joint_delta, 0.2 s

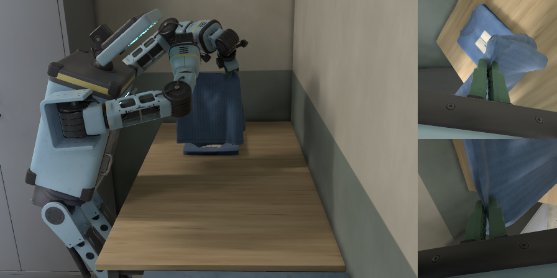R joints 114 -13 -60 81 86 -78 94, 369 257 431, 0 67 -75, 0 -75 -67, 6. L joints 151 17 -123 77 101 -113 -115, 534 259 430, 1 66 -75, 41 -69 -60, 5. Torso joints 459. Base. Camera 529 -1630 831, -4 94 -34, 100 3 -3

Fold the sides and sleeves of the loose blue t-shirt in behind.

R499500500501500501500497 L500500500500500500501498 B500500500
